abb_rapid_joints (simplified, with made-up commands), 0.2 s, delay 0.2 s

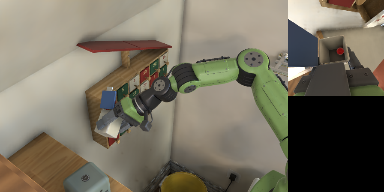R joints 41 69 77 95 21 7 8, 586 117 1158, 54 60 -58, -24 -55 -80, 60. Torso joints 377. Camera 101 579 1846, 45 -62 -64, -80 -59 0
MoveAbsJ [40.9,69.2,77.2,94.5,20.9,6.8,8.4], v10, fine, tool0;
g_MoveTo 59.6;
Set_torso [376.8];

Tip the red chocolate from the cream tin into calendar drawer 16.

MoveAbsJ [42.8,72.9,77.7,95.2,17.5,3.3,8.9], v80, fine, tool0;
g_MoveTo 49.6;
